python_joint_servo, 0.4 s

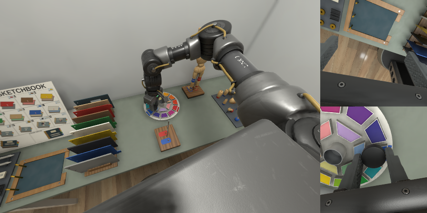R joints 93 23 -110 100 -71 0 134, 510 -176 82, 0 0 -100, -53 85 0, 37. L joints -29 136 22 111 -59 31 140, 456 440 310, 0 0 -100, 0 -100 0, 110. Torso joints 691. Base. Head -25 53. Camera 117 -31 638, 54 -25 -80, -42 -91 0
right.servo_j([1.622, 0.405, -1.918, 1.745, -1.240, -0.008, 2.339])
right.gripper.move(0.037)
left.servo_j([-0.499, 2.381, 0.378, 1.938, -1.038, 0.540, 2.450])
left.gripper.move(0.110)
torso.move(0.691)
base.move(0.000, 0.000, 0.000)
head.move(-0.434, 0.927)

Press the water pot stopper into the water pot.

right.servo_j([1.636, 0.493, -1.974, 1.597, -1.199, 0.046, 2.111])
right.gripper.move(0.027)
left.servo_j([-0.500, 2.381, 0.378, 1.938, -1.038, 0.539, 2.449])
